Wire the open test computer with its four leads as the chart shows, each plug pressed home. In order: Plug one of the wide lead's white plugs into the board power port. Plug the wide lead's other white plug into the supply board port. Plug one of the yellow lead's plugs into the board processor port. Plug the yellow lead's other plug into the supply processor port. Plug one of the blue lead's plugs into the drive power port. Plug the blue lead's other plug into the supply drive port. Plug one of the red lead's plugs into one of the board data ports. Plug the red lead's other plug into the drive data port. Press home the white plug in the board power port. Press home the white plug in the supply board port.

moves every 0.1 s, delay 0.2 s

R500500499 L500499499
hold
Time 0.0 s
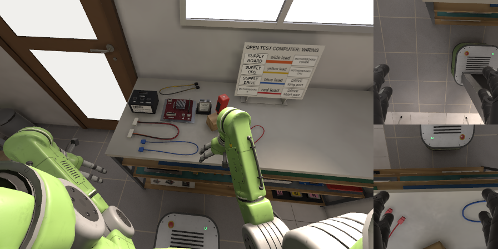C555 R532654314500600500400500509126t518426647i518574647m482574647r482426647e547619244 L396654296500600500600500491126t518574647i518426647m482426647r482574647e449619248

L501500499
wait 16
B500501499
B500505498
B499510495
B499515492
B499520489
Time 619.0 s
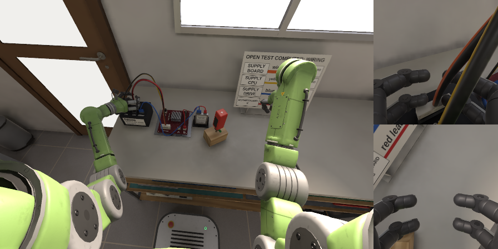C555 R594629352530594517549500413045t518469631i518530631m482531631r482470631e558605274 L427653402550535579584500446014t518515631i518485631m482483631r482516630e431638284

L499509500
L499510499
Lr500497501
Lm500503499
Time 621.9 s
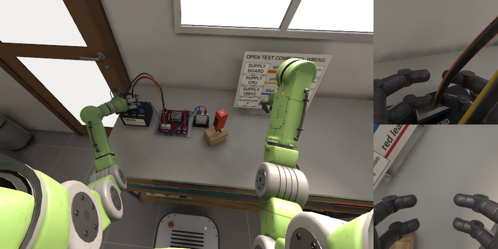C555 R594629351530594517549500413045t518469631i518530631m482531631r482470631e558605274 L426652403548535580587492451014t518515631i518485631m482489628r482514631e431638284

L501498498501501501500
L500499499r500501500
hold
Lt500502500i500498500m500497500r500503501
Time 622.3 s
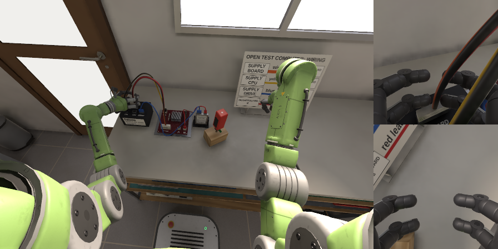C555 R594629351530594517549500413045t518469631i518530631m482531631r482470631e558605274 L427651402549536580586495450014t518515631i518485631m482486631r482514630e431638284

L500499498500501501500t500508500i500492500m500491500r500508500
L500498497501502501500t500510501i500490500m500489500r500510500
L500498496501503502500t500508500m500492500
L500498496501503502500t500503500
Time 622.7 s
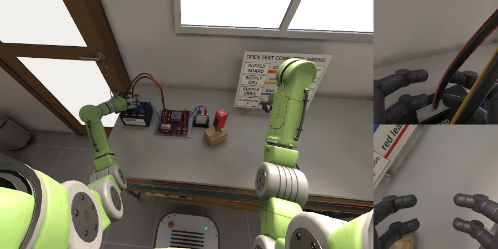C555 R594629351530594517549500413045t518469631i518530631m482531631r482470631e558605274 L427651402549536579586496449024t518520631i518481631m482481631r482519631e431638284

L500498496501502502500t500501499
L499498495502502502500
L498498493
L497497492501502500500
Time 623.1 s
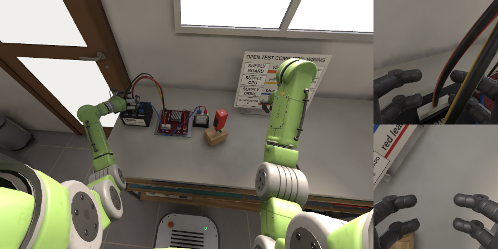C555 R594629351530594517549500413045t518469631i518530631m482531631r482470631e558605274 L427651401551536578584499446035t518526631i518475631m482475631r482525630e430638284

L493496487
L490496483501502499500
L488496480
L486495480501502500500
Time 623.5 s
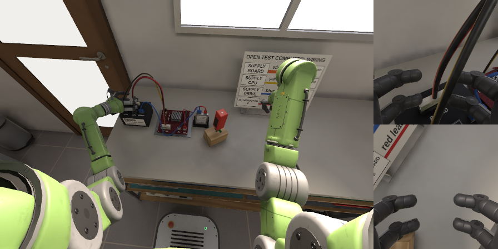C555 R594629351530594517549500413045t518469631i518530631m482531631r482470631e558605274 L424650397552535578583500444035t518526630i518475631m482475631r482525630e430638282

L485495480
L485494480500502500500
L485495481
L485495481
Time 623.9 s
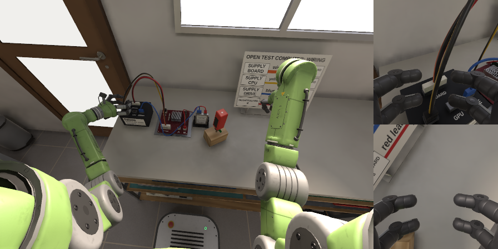C555 R594629351530594517549500413045t518469631i518530631m482531631r482470631e558605274 L418648389554534577582501442035t518526630i518475631m482475631r482525630e428639279

L485495480500500500500
L486494479500499500500
L487493479500498500500
L489493479500497500500
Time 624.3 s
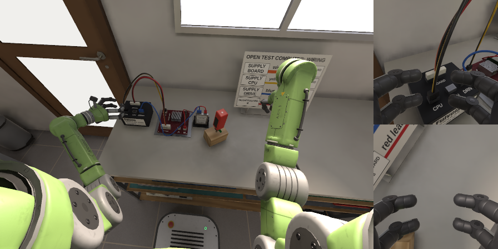C555 R594629351530594517549500413045t518469631i518530631m482531631r482470631e558605274 L412646381554534577582500442035t518526630i518475631m482475631r482525630e427640275

L490493480500497500500
L492494482500497500500
L494494485500498500500
L495495487500498500500
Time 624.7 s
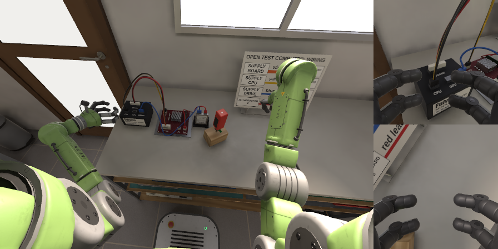C555 R594629351530594517549500413045t518469631i518530631m482531631r482470631e558605274 L407643373551534579584500446035t518526630i518475631m482475631r482525630e427641271

L497496491
L498498494
hold
hold
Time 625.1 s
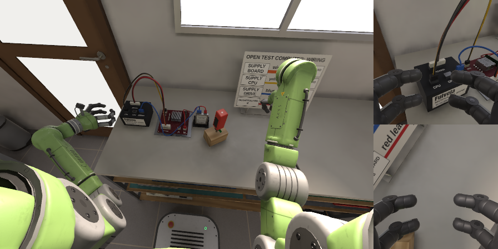C555 R594629351530594517549500413045t518469631i518530631m482531631r482470631e558605274 L405642369549534580585501448035t518526630i518475631m482475631r482525630e428642268

hold
hold
hold
hold
